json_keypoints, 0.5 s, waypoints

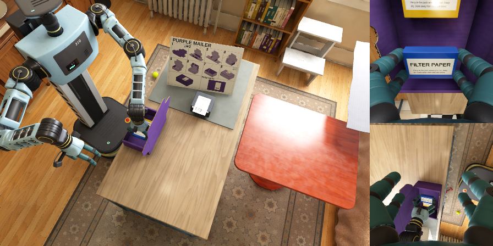R 477 -351 1124, 25 6 -97, -93 -25 -26, 86, tips 19 -51 131, 19 51 131, -19 51 131, -19 -51 131. L 508 -76 868, 2 -9 -100, 98 21 1, 69, tips 19 41 131, 19 -44 131, -19 -44 131, -19 42 131. Base. Camera 938 -406 2094, -20 38 -90, 84 55 5
{"right": {"points": [446.3, -358.3, 1239.4, 525.9, -337.4, 1137.4, 427.5, -364.3, 1109.8], "thumb": [18.6, -50.9, 130.9], "index": [18.6, 51.0, 131.0], "middle": [-18.6, 50.9, 131.0], "ring": [-18.6, -51.3, 131.1]}, "left": {"points": [504.6, -65.3, 987.3, 551.0, -66.2, 868.0, 464.1, -85.1, 867.5], "thumb": [18.8, 41.2, 130.5], "index": [18.6, -43.9, 130.8], "middle": [-18.6, -43.7, 130.9], "ring": [-18.6, 41.6, 130.9]}, "base": [0.0, 0.0, 0.000]}

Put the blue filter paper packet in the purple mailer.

{"right": {"points": [446.5, -358.5, 1239.2, 526.2, -337.8, 1137.1, 427.6, -364.7, 1109.6], "thumb": [18.6, -51.5, 130.5], "index": [18.6, 51.5, 130.5], "middle": [-18.6, 51.2, 131.0], "ring": [-18.6, -51.4, 130.9]}, "left": {"points": [504.6, -65.0, 926.9, 544.3, -67.6, 807.7, 471.6, -83.4, 807.0], "thumb": [18.8, 28.2, 129.5], "index": [18.6, -21.9, 128.8], "middle": [-18.6, -22.6, 128.9], "ring": [-18.6, 21.5, 128.9]}, "base": [0.0, -0.1, 0.000]}
